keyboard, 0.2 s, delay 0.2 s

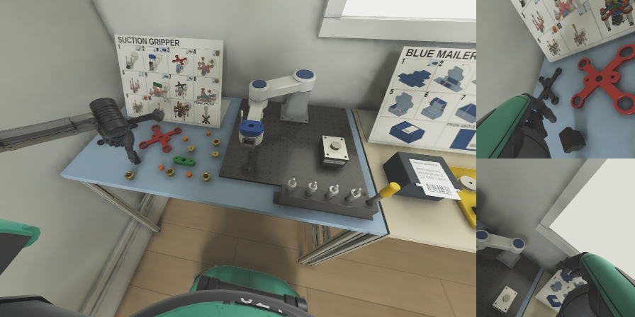R 289 -16 289, 1 100 0, 19 0 98, 96, tips 15 -12 123, 21 106 124, 4 106 125, -13 107 122, -28 104 102. L -365 431 367, -21 97 -13, 55 0 -84, 39, tips 15 -9 124, 15 -83 125, 6 -44 74, -10 -40 66, -21 -39 60. Base. Head 11 45. Camera 482, -2 80 61, 100 3 0

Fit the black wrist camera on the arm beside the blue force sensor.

L> f7 x10 thumb 0 -2 0 index 0 4 0
